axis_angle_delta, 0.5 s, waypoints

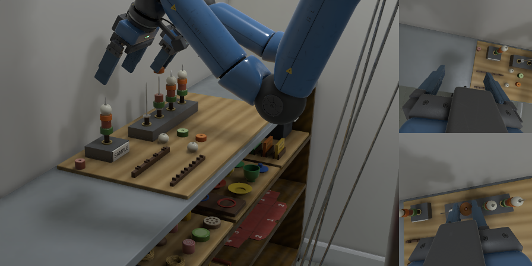R 588 -334 202, 57 -12 -82, -21 -98 0, 30. L 549 118 308, 49 -10 -87, -21 -98 0, 94. Base. Camera 108 1289 651, 20 -91 -36, -97 -22 2

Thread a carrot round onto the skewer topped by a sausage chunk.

right position: 0.1 0.0 -2.5; rotation: 0.01 0.01 1.00 0.5; gripper: 2.2
left position: 0.0 0.0 0.0
base: 0.0 0.0 0.0
